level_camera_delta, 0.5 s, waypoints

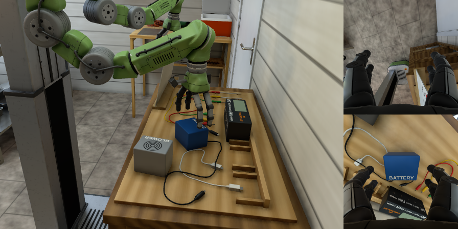R 84 418 855, 0 100 0, -46 0 89, 117, tips 19 -66 146, 18 66 146, -18 66 146, -18 -66 146. L -4 367 1619, -12 98 15, 91 17 -37, 126, tips 18 74 147, 18 -74 147, -18 -74 147, -18 74 147. Base. Camera 535, 1 44 90, 100 -3 0

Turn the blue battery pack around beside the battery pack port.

R499534501499502501486t500506500i500491501m500492501r500508501 L500500500 B500500500
